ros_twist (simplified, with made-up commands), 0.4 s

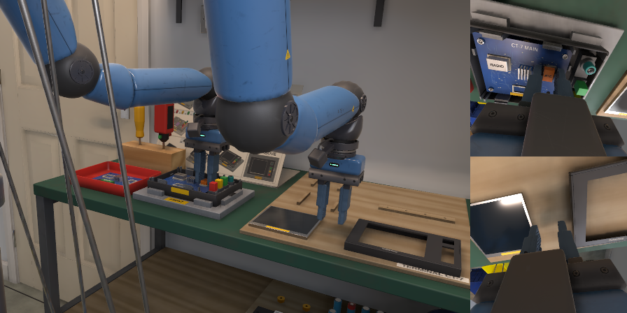R 477 -258 49, 0 0 -100, 0 -100 0, 30. L 527 61 53, -1 0 -100, -1 -100 0, 23. Base. Camera -306 -431 357, 87 43 -25, 46 -89 4

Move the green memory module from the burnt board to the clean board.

right_twist: {linear: {x: 0.000, y: 0.000, z: 0.000}, angular: {x: 0.00, y: 0.00, z: 0.00}}
right_gripper: {position: 0.030}
left_twist: {linear: {x: -0.001, y: 0.000, z: 0.005}, angular: {x: 0.00, y: 0.00, z: 0.00}}
left_gripper: {position: 0.030}
cmd_vel: {linear: {x: 0.000, y: 0.000}, angular: {z: 0.000}}
